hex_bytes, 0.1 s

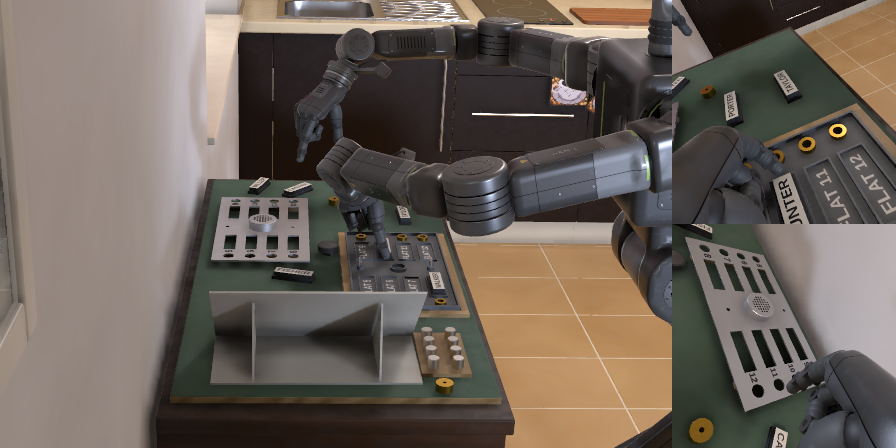R -14 691 2149, 0 100 -1, -73 0 -68, 62, tips 15 -6 125, 15 99 125, 7 43 74, -10 40 66, -21 39 60. L 104 763 1851, 33 94 2, 4 0 -100, 49, tips 15 -5 124, 15 -93 126, 6 -45 63, -10 -42 56, -22 -42 50. Base. Camera 804, 1 37 93, 100 -3 0

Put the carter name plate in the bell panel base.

7638298BC7FF7FD7965A480080080080080080080080080080080080080080080083483277381A7E57B778980080080080080080080080281F800802815801809815800800800
